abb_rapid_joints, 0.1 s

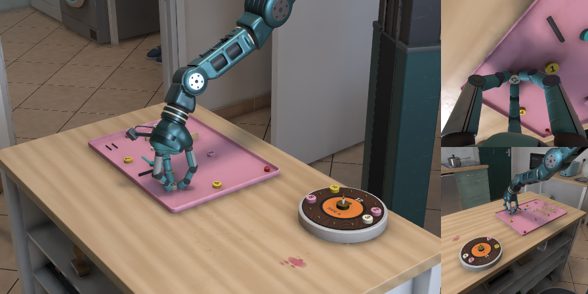R joints -27 36 31 19 -29 152, 543 251 18, 1 1 -100, -76 -65 -1, 18, tips 0 -17 152, 16 9 152, -14 8 152. Torso joints 800. Base. Camera 684 1746 860, -15 -88 -45, -98 18 -2
MoveAbsJ [-26.5,36.3,31.1,19.2,-29.3,152.1], vmax, fine, tool0;
g_MoveTo 18.1;
Set_thumb [0.0,-16.9,151.7];
Set_index [16.0,9.2,151.6];
Set_middle [-14.5,8.4,151.6];
Set_torso [799.9];
Set_base [0.0,0.0,0.0];

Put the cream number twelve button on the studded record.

MoveAbsJ [-26.5,36.4,30.2,19.4,-29.1,151.8], vmax, fine, tool0;
g_MoveTo 3.7;
Set_thumb [0.0,-15.1,151.4];
Set_index [12.3,7.4,150.6];
Set_middle [-12.2,7.0,151.1];
